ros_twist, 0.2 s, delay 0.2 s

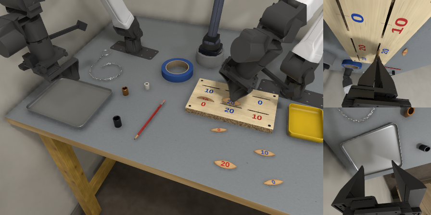R 397 -295 115, -3 -1 -100, 5 100 -1, 75. L 218 159 49, 6 -51 -86, 100 9 2, 3. Camera 793 268 568, -61 -38 -70, -49 87 -5

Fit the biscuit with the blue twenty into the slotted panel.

right_twist: {linear: {x: 0.000, y: 0.000, z: 0.000}, angular: {x: 0.00, y: 0.00, z: 0.00}}
right_gripper: {position: 0.075}
left_twist: {linear: {x: -0.002, y: 0.004, z: -0.015}, angular: {x: 0.05, y: 0.06, z: 0.00}}
left_gripper: {position: 0.000}
